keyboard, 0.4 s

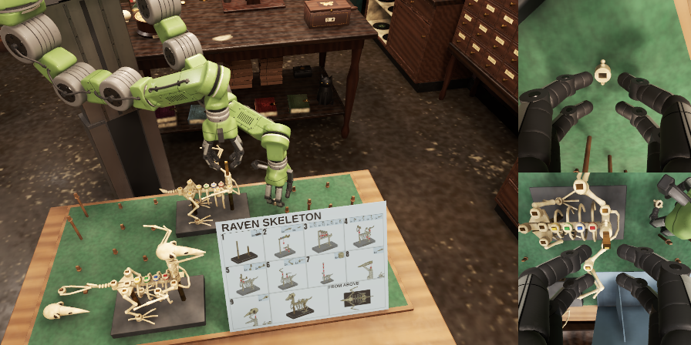R -127 712 808, 1 100 -5, 99 -1 14, 26, tips 19 -21 147, 18 21 146, -18 21 146, -18 -20 147. L 32 933 865, 4 100 -2, 45 0 89, 26, tips 18 21 147, 18 -21 147, -18 -21 146, -18 21 146. Base. Camera 979, -3 69 73, 100 4 0

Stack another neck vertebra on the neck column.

R> a65 f8 w3 x1 index 0 -2 1 middle 0 -1 0 ring 0 1 0 L> d1 s1
